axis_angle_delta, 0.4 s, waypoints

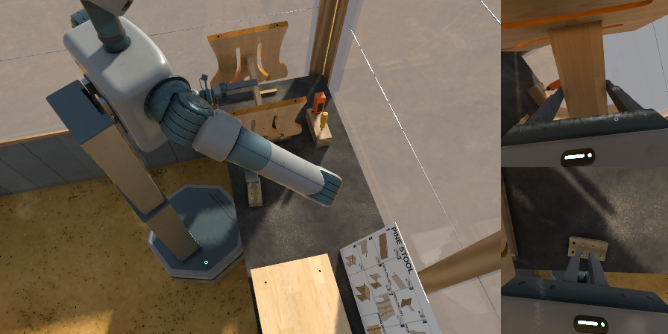R 275 -225 810, 5 -1 -100, -60 -80 -2, 20. L 494 10 1045, 86 -50 3, -19 -27 94, 100. Base. Camera -110 -730 2099, 29 39 -88, 75 -66 -5

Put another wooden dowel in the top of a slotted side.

right position: -1.0 1.4 -1.3; rotation: 0.28 0.96 0.01 3.2
left position: -0.4 -0.3 -0.3; rotation: -0.86 0.51 0.03 15.7; gripper: 9.0
base: 0.0 0.0 0.0
